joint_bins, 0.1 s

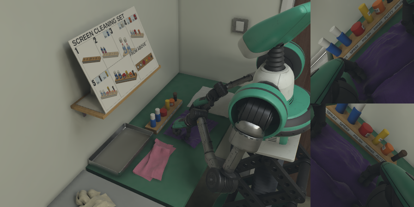R joints 20 56 -52 130 12 -70 62, 386 -154 15, 1 0 -100, 100 7 1, 45, tips 15 15 124, 24 76 126, 6 75 125, -10 40 66, -21 40 59. L joints 15 23 -46 120 0 -79 41, 402 28 15, 1 -1 -100, -98 20 -1, 41, tips 15 -19 125, 24 -75 125, 6 -75 126, -10 -40 66, -22 -39 59. Torso joints 282. Base. Camera -90 1070 1029, 43 -70 -57, -87 -49 -5

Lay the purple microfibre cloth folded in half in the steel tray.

128 128 128 128 128 128 128 51 129 135 126 128 125 128 128 125 127 128 128 127 128 128 127 128 128 128 128 128 128 128 127 128 123 128 128 130 128 128 131 128 128 128 128 128 128 128 128 128 128 128
